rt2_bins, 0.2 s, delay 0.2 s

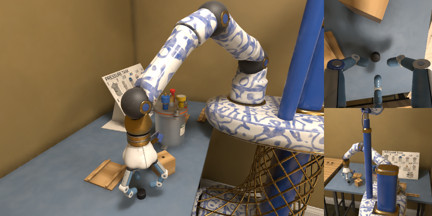R 345 498 46, -1 1 -100, -71 70 1, 45, tips 0 -30 133, 26 15 133, -26 15 132. Base. Camera 158 861 453, 30 -87 -38, -94 -33 0

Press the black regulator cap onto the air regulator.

0 131 125 113 127 129 128 174 128 128 128 128 128 128 128 128 128 128 128 128
